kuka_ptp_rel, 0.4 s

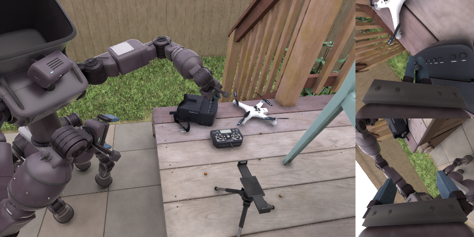R joints 102 48 -20 114 -74 80 -107, 665 -7 984, -22 83 -52, 0 -53 -85, 93. L joints 130 100 -83 96 62 -90 5, 793 551 893, 19 58 -79, -31 -73 -61, 7. Torso joints 13. Camera 1159 -308 1483, -44 64 -63, 81 59 2

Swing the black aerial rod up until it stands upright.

R: PTP_REL {A1 0.08, A2 -0.03, A3 -0.03, A4 -0.08, A5 -0.01, A6 0.02, A7 -0.02}
L: PTP_REL {A1 -1.25, A2 4.38, A3 1.69, A4 1.66, A5 5.27, A6 9.77, A7 3.36}
L: GRIP(0.1)
